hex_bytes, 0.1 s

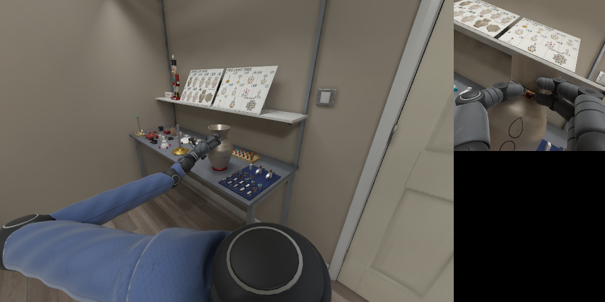R -75 313 958, 49 -27 83, 74 -38 -56, 20, tips 0 -22 159, 15 21 160, -15 21 160. Base. Head -72 22. Camera 1285, 0 38 92, 100 0 0

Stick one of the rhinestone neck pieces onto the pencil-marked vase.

7FE7FB7E97F280C80DDC9800800800800800800800800800800800800800800
